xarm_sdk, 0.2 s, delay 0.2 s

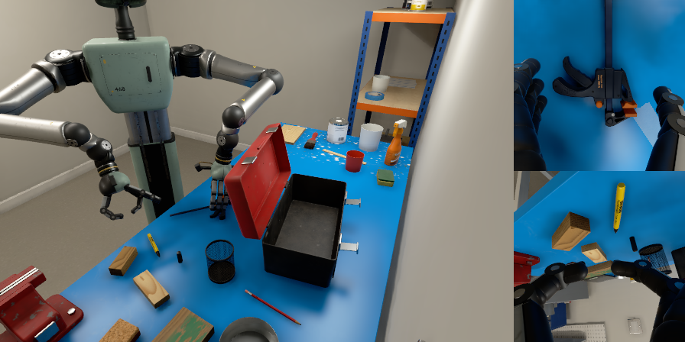R 560 -55 111, 58 25 -78, -29 95 9, 23, tips 0 -21 129, 23 102 129, 0 19 130, -23 103 129. L 467 239 69, 1 -25 -97, -100 3 -2, 124, tips 0 72 145, 23 -70 147, 0 -70 147, -23 -70 147. Camera 1376 138 714, -82 24 -51, 28 96 0
right.set_servo_cartesian([560.0, -55.1, 111.1, 173.1, 38.5, -167.3])
right.set_gripper_position(154)
right.move_thumb(0.0, -21.2, 129.0)
right.move_index(23.0, 102.4, 129.0)
right.move_middle(0.0, 19.4, 130.5)
right.move_ring(-23.0, 102.7, 128.9)
left.set_servo_cartesian([467.1, 238.7, 68.6, -179.1, -14.6, -91.7])
left.set_gripper_position(835)
left.move_thumb(0.0, 71.9, 145.2)
left.move_index(23.0, -70.0, 147.0)
left.move_middle(0.0, -69.7, 146.8)
left.move_ring(-23.0, -69.7, 146.7)

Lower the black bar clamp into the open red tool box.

right.set_servo_cartesian([560.2, -54.9, 111.3, 173.3, 38.6, -167.0])
right.move_thumb(0.0, -21.6, 129.1)
right.move_index(23.0, 102.7, 128.8)
right.move_middle(0.0, 19.4, 130.6)
right.move_ring(-23.0, 103.1, 128.2)
left.set_servo_cartesian([477.0, 238.7, 52.0, -178.7, -14.2, -91.3])
left.set_gripper_position(834)
left.move_thumb(0.0, 71.8, 145.2)
left.move_index(23.0, -69.9, 147.1)
left.move_middle(0.0, -70.1, 147.2)
left.move_ring(-23.0, -70.0, 147.2)
